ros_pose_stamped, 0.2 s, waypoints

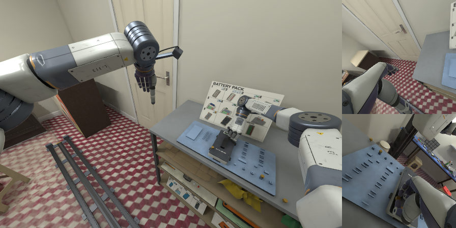R 505 -494 40, 0 0 -100, -65 76 0, 3, tips 18 32 106, 18 58 108, 7 44 74, -10 40 66, -21 39 59. L 589 -39 341, 0 0 -100, -100 0 0, 96, tips 15 12 123, 21 -106 124, 4 -106 125, -13 -107 122, -28 -104 102. Base. Camera 135 -20 560, 79 -18 -58, -23 -97 0
right_pose: {position: {x: 0.5051, y: -0.4944, z: 0.0404}, orientation: {x: -0.347, y: 0.938, z: 0.001, w: 0.000}}
right_gripper: {position: 0.0034}
right_thumb: {thumb_x: 0.0177, thumb_y: 0.0324, thumb_z: 0.1061}
right_index: {index_x: 0.0185, index_y: 0.0582, index_z: 0.1076}
right_middle: {middle_x: 0.0066, middle_y: 0.0435, middle_z: 0.0737}
right_ring: {ring_x: -0.0101, ring_y: 0.0402, ring_z: 0.0656}
right_little: {little_x: -0.0214, little_y: 0.0393, little_z: 0.0592}
left_pose: {position: {x: 0.5889, y: -0.0394, z: 0.3412}, orientation: {x: 0.707, y: -0.707, z: 0.000, w: 0.000}}
left_gripper: {position: 0.0960}
left_thumb: {thumb_x: 0.0150, thumb_y: 0.0120, thumb_z: 0.1231}
left_index: {index_x: 0.0211, index_y: -0.1057, index_z: 0.1242}
left_middle: {middle_x: 0.0040, middle_y: -0.1062, middle_z: 0.1253}
left_ring: {ring_x: -0.0126, ring_y: -0.1069, ring_z: 0.1215}
left_little: {little_x: -0.0282, little_y: -0.1044, little_z: 0.1022}
base: {forward: 0.0000, left: 0.0000, turn_left: 0.000}

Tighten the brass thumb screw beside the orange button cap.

right_pose: {position: {x: 0.5050, y: -0.4945, z: 0.0402}, orientation: {x: -0.318, y: 0.948, z: 0.001, w: 0.000}}
right_gripper: {position: 0.0000}
right_thumb: {thumb_x: 0.0176, thumb_y: 0.0382, thumb_z: 0.1036}
right_index: {index_x: 0.0195, index_y: 0.0532, index_z: 0.1046}
right_middle: {middle_x: 0.0066, middle_y: 0.0435, middle_z: 0.0709}
right_ring: {ring_x: -0.0101, ring_y: 0.0402, ring_z: 0.0627}
right_little: {little_x: -0.0206, little_y: 0.0392, little_z: 0.0564}
left_pose: {position: {x: 0.5889, y: -0.0396, z: 0.3412}, orientation: {x: 0.707, y: -0.707, z: 0.000, w: 0.000}}
